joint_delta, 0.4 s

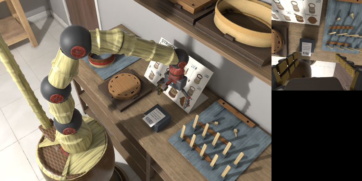R joints 30 2 19 99 0 60 -33, 472 -255 281, 0 0 -100, 5 -100 0, 132. Torso joints 205. Base. Camera -149 -652 1223, 44 47 -77, 70 -71 -3

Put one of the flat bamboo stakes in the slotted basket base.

R528519510492499476238457
